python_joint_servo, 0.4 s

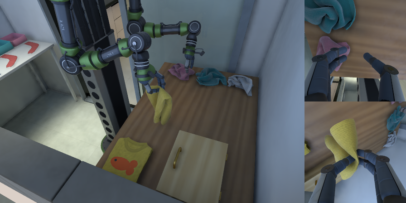R joints -16 -19 134 -21 -108 -63, 377 -140 255, 35 35 -87, 15 90 42, 0, tips 0 -7 142, 12 10 145, -12 8 145. L joints 18 -11 105 40 -101 83, 379 243 127, 0 0 -100, 9 -100 0, 40, tips 0 29 146, 12 -28 147, -12 -28 147. Torso joints 795. Base. Camera 704 -719 813, -39 61 -69, 87 48 -7
right.servo_j([-0.280, -0.337, 2.331, -0.371, -1.890, -1.102])
right.gripper.move(0.000)
right.move_thumb(0.000, -0.007, 0.142)
right.move_index(0.012, 0.010, 0.145)
right.move_middle(-0.012, 0.008, 0.145)
left.servo_j([0.310, -0.196, 1.836, 0.697, -1.770, 1.447])
left.gripper.move(0.040)
left.move_thumb(0.000, 0.029, 0.146)
left.move_index(0.012, -0.028, 0.147)
left.move_middle(-0.012, -0.028, 0.147)
torso.move(0.795)
base.move(0.000, 0.000, 0.000)

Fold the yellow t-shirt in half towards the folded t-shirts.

right.servo_j([-0.180, -0.333, 2.337, -0.500, -1.832, -1.460])
right.move_thumb(0.000, -0.001, 0.140)
right.move_index(0.012, 0.003, 0.143)
right.move_middle(-0.012, 0.004, 0.143)
left.move_middle(-0.012, -0.027, 0.147)
